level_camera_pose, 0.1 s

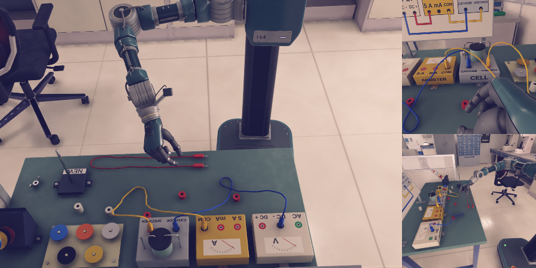R -113 948 751, 60 77 -21, -28 -3 -96, 12, tips 15 28 124, 15 66 125, 6 43 74, -10 40 66, -21 39 60. Base. Camera 1039, -3 75 67, 100 4 0
R472737438560577479472497404012t500500500i500500500m500500500r500500500l500500500 B500500500

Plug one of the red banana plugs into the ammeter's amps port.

R474741443562578491487499401012
